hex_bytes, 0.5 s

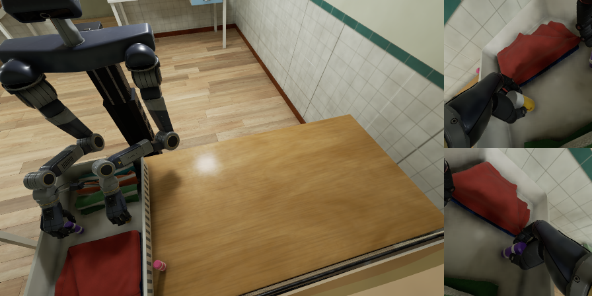R -634 847 225, 0 100 0, 18 0 -98, 21, tips 16 27 124, 21 62 126, 4 63 125, -12 57 122, -28 58 110. L -449 860 275, 0 100 0, -25 0 97, 29, tips 15 -24 124, 21 -68 125, 4 -69 126, -13 -62 122, -28 -64 109. Base. Camera 1733, -1 80 59, 100 1 0

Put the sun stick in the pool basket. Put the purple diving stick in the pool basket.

7F4805829800800800EFE8008008008008008008008008008008008008008008007FF7FD8287FC7FF7E4D93800800800800800800800800800800800800800800800800800800
